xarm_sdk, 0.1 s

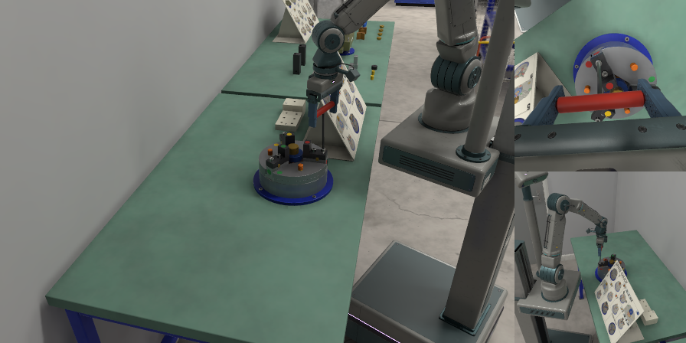R 286 354 1081, 2 0 -100, -1 100 0, 95. Base. Camera -357 1366 1679, 56 -62 -55, -76 -65 -4
arm.set_servo_cartesian([285.7, 354.1, 1080.9, -179.9, 0.9, -179.4])
arm.set_gripper_position(736)
base.move(0.0, 0.0, 0.0)

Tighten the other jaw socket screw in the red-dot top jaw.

arm.set_servo_cartesian([286.2, 351.6, 1080.8, -179.9, 0.9, -205.9])
arm.set_gripper_position(659)
base.move(0.0, 0.1, 0.0)
